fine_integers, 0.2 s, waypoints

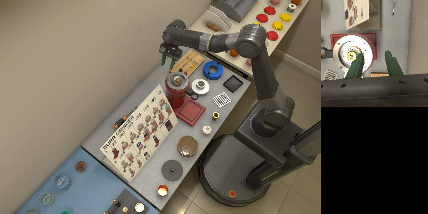R 653 143 347, -4 27 -96, 99 13 0, 41. Base. Camera 153 833 1450, 29 -38 -88, -76 -65 3
65288,14292,34668,-19263,-21976,-2627,4137,0,0,0

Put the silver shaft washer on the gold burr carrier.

65216,14281,34713,-19264,-21980,-2626,4137,-776,-5691,153
